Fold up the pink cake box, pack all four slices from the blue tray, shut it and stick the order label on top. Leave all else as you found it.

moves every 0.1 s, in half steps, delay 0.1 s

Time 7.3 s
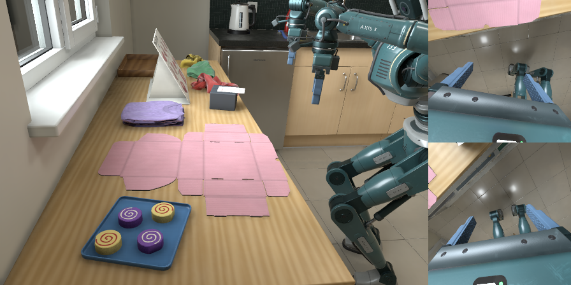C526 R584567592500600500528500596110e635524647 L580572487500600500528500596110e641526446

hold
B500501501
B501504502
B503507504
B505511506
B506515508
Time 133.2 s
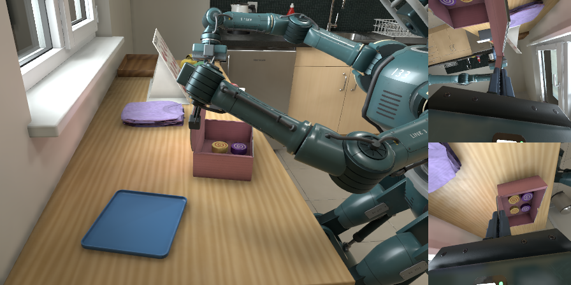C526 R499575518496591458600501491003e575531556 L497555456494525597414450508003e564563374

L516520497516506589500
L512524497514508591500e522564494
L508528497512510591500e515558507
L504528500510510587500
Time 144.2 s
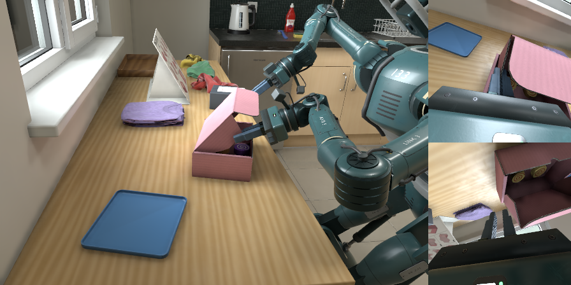C526 R534582515425565484508484402014e607524586 L518590450408540504501493600002e567572373

R435520514477482470500e489538509 L506524497502500522500
R425516517471480466500e474548504 L506522499502500522500
R425512515469480467500e461550495 L506520499502500518500
R424516501471482468500e442546477 L504516500501500514500
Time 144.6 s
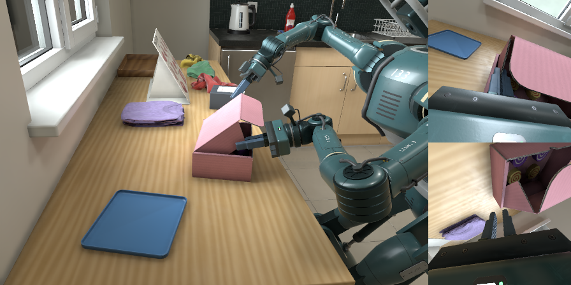C526 R519585517445574461515463408014e606534590 L520594450403523504502492600002e568577373

R420524479473484470500 L502510500501500510500
R419530465477488472500
R418534457480492476500 L500502500
R427542448480494480500
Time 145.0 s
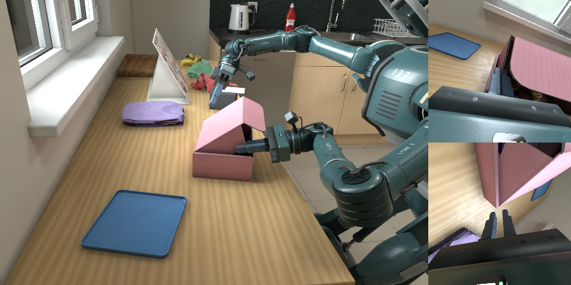C526 R499591511469574441513441420014e584546576 L520596450402518504502492600002e569580373

R444556437483494485500
R466564435487496491500
R489558441492498497500
R504542457494500501500
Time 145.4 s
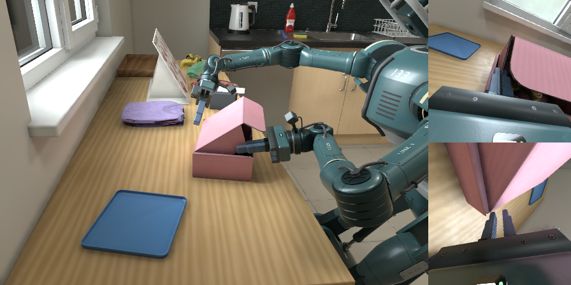C526 R491603499478570432511432427014e575555563 L520596450402518504503492600002e569580373

R510520479
R510506495
R508504499
hold
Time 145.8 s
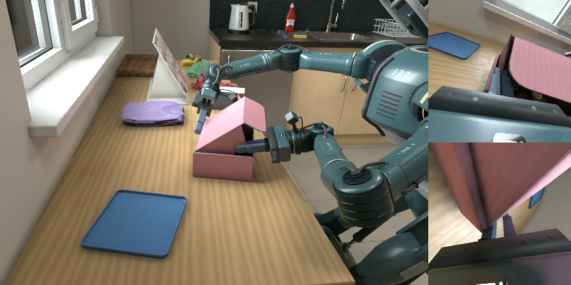C526 R493606495477568431511431428014e574558562 L520596450402518505503491600002e569580372

hold
L498502500500498500510
hold
hold
R500500500
